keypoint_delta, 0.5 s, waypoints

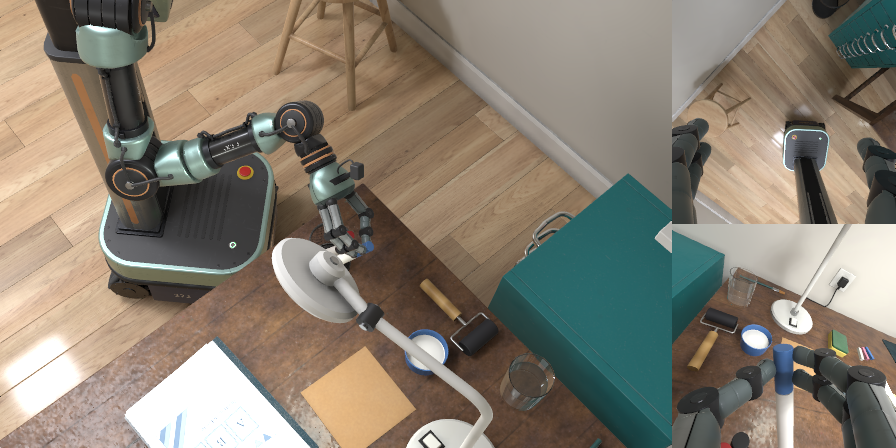R 66 1196 627, 45 48 -75, -62 -44 -65, 13, tips 0 -15 145, 12 15 146, -12 14 146. L 298 880 1307, -1 100 0, -9 0 -100, 126, tips 0 75 145, 12 -74 147, -12 -74 147. Camera 1404, 2 87 49, 100 -2 0

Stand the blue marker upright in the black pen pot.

R442482533518434479526462499t500508497i500494498m500493498 L500500500499501500499501500
